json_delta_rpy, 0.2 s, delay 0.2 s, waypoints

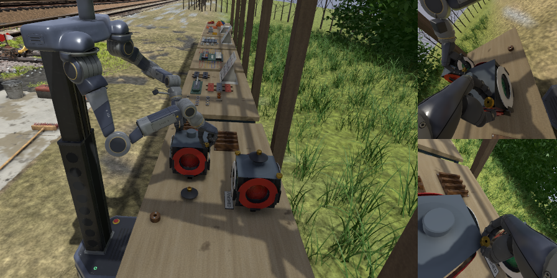R 538 -75 214, 0 1 -100, 84 55 0, 17, tips 13 31 124, 24 63 126, 6 62 125, -11 43 56, -22 42 51. L 379 84 215, -1 0 -100, -44 90 1, 32, tips 15 -23 125, 24 -70 126, 6 -70 125, -10 -40 66, -21 -39 59. Base. Camera 553 -1158 841, 0 87 -48, 100 3 5

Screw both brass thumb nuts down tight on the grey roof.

{"right": {"position": {"x": -1.0, "y": 1.9, "z": -0.2}, "rotation": {"roll": -0.5, "pitch": 0.2, "yaw": -42.8}, "grip": 0.03, "thumb": {"thumb_x": 5.4, "thumb_y": 22.7, "thumb_z": -8.0}, "index": {"index_x": -2.4, "index_y": -13.6, "index_z": -4.3}, "middle": {"middle_x": -0.2, "middle_y": -10.2, "middle_z": -4.2}, "ring": {"ring_x": 0.2, "ring_y": -0.3, "ring_z": 0.1}, "little": {"little_x": 0.6, "little_y": -0.4, "little_z": 0.2}}, "left": {"position": {"x": 1.4, "y": -1.5, "z": 0.7}, "rotation": {"roll": 0.1, "pitch": -0.4, "yaw": 45.9}, "grip": 0.32, "thumb": {"thumb_x": 0.2, "thumb_y": 0.1, "thumb_z": 0.0}, "index": {"index_x": 0.9, "index_y": -0.1, "index_z": -0.1}, "middle": {"middle_x": -0.5, "middle_y": 0.3, "middle_z": -0.1}, "ring": {"ring_x": 0.0, "ring_y": -0.1, "ring_z": -0.8}, "little": {"little_x": -0.1, "little_y": -0.5, "little_z": -0.2}}, "base": {"forward": -0.3, "left": 0.0, "turn_left": 0.0}}
